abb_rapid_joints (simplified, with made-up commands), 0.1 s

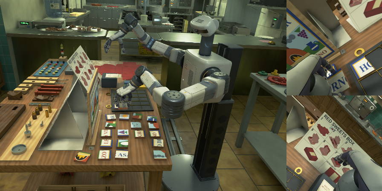R joints 98 62 -59 104 -102 97 -142, 534 -324 283, 0 0 -100, 100 0 0, 96, tips 15 -12 123, 21 106 124, 4 106 125, -13 107 122, -28 104 102. L joints 85 30 -84 114 50 -88 80, 535 40 67, 3 1 -100, -100 6 -3, 32, tips 15 -14 124, 15 -78 126, 6 -45 63, -10 -43 56, -22 -42 51. Torso joints 606. Base. Camera 718 1161 667, -24 -87 -43, -97 23 6
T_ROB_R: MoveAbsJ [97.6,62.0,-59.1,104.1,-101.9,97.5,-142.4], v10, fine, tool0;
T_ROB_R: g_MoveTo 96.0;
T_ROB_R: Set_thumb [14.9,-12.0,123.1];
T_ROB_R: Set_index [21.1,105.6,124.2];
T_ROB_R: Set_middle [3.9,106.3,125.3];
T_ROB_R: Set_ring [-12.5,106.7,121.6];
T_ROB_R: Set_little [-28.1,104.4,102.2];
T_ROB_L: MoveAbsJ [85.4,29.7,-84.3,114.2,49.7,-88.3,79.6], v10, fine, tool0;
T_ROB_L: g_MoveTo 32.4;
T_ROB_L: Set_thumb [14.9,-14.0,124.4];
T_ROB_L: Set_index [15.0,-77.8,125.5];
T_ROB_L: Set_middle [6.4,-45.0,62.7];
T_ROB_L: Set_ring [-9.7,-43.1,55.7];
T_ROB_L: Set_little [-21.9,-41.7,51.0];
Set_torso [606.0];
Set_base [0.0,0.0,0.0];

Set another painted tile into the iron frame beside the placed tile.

T_ROB_R: MoveAbsJ [97.5,62.1,-59.0,104.2,-101.9,97.4,-142.4], v10, fine, tool0;
T_ROB_L: MoveAbsJ [85.2,20.2,-85.1,108.1,48.0,-89.2,82.1], v400, fine, tool0;
T_ROB_L: g_MoveTo 17.7;
T_ROB_L: Set_thumb [15.9,-27.0,122.4];
T_ROB_L: Set_index [16.1,-64.8,123.6];
T_ROB_L: Set_middle [6.4,-44.8,63.2];
T_ROB_L: Set_ring [-9.9,-42.5,56.1];
T_ROB_L: Set_little [-21.4,-41.2,51.2];
Set_base [0.0,0.2,0.0];
